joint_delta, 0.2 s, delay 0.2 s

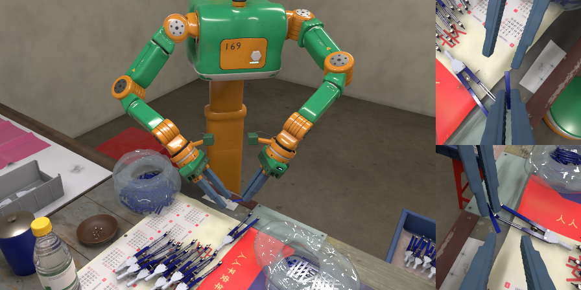R joints 17 45 -39 97 -108 46 -43, 396 -101 815, 35 59 -72, 88 -48 4, 31. L joints 75 14 -109 69 -73 40 -46, 394 -40 816, 0 -49 -87, -100 -1 0, 5. Torso joints 813. Camera 1067 -247 1412, -83 16 -53, 18 98 1

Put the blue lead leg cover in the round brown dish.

R571492460488567616407496 L483485559427561622280499
